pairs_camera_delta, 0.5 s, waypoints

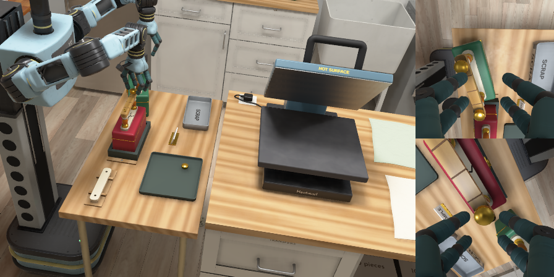R -270 -195 1640, -9 78 62, -79 -43 44, 36, tips 19 -26 131, 19 26 131, -19 26 131, -19 -26 131. L -253 -368 1794, -9 79 61, 99 15 -5, 44, tips 19 30 131, 19 -30 131, -19 -30 131, -19 30 131. Base. Camera 1090, 9 -78 -61

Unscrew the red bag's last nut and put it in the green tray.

R: position x=+1 y=+1 z=+0 rotation rx=-0.3 ry=+2.2 rz=+1.3 grip=-18 thumb thumb_x=+0 thumb_y=+11 thumb_z=+0 index index_x=+0 index_y=-12 index_z=+0 middle middle_x=+0 middle_y=-12 middle_z=+0 ring ring_x=+0 ring_y=+12 ring_z=+0 | L: position x=+0 y=+0 z=+0 rotation rx=+0.2 ry=+0.4 rz=+0.2 grip=+1 thumb thumb_x=+0 thumb_y=+0 thumb_z=+0 index index_x=+0 index_y=+0 index_z=+0 middle middle_x=+0 middle_y=+0 middle_z=+0 ring ring_x=+0 ring_y=+1 ring_z=+0 | base forward=+0 left=+0 turn_left=+0.0
